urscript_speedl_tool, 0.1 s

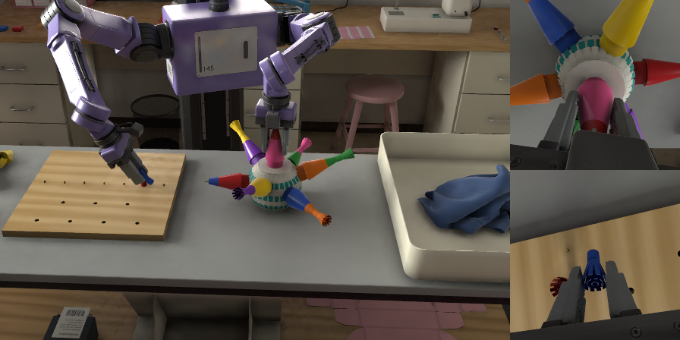R -297 851 1329, 46 88 9, -5 13 -99, 27. L 54 773 1336, 0 100 0, -97 0 23, 40. Base. Camera 940, 0 53 85, 100 0 0

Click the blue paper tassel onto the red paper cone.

speedl(in_tool([0.081, 0.012, 0.075, 0.10, 0.68, -0.02]), a=5) # right
rq_move(192) # right
speedl(in_tool([0.000, 0.000, 0.000, 0.00, 0.00, 0.00]), a=5) # left
rq_move(161) # left
set_base([0.000, 0.000, 0.00])
